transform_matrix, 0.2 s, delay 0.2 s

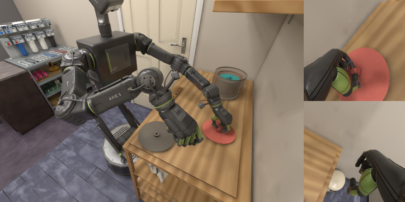R 644 -211 253, 4 1 -100, 100 0 4, 20, tips 16 23 106, 17 72 107, 6 44 74, -10 40 66, -21 39 60. L 706 132 23, 4 0 -100, -98 19 -4, 6, tips 18 -32 106, 18 -61 108, 7 -45 63, -10 -43 56, -22 -42 51. Base. Camera 751 -480 635, -51 59 -62, 77 63 -3
right matrix: -0.005 0.999 0.036 0.644 1.000 0.004 0.008 -0.211 0.008 0.036 -0.999 0.253; gripper: 0.020; thumb: 0.016 0.023 0.106; index: 0.017 0.072 0.107; middle: 0.006 0.044 0.074; ring: -0.010 0.040 0.066; little: -0.021 0.039 0.060
left matrix: -0.194 -0.980 0.040 0.706 -0.981 0.194 -0.004 0.132 -0.004 -0.040 -0.999 0.023; gripper: 0.006; thumb: 0.018 -0.032 0.106; index: 0.018 -0.061 0.108; middle: 0.007 -0.045 0.063; ring: -0.010 -0.043 0.056; little: -0.022 -0.042 0.051
base: 0.000 0.000 0.000

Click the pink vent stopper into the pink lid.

right matrix: -0.003 0.999 0.035 0.644 1.000 0.002 0.009 -0.211 0.009 0.035 -0.999 0.253
left matrix: -0.194 -0.980 0.040 0.705 -0.981 0.194 -0.004 0.132 -0.004 -0.040 -0.999 0.023; gripper: 0.011; thumb: 0.018 -0.028 0.107; index: 0.018 -0.064 0.108; middle: 0.007 -0.044 0.063; ring: -0.010 -0.042 0.056; little: -0.021 -0.041 0.052
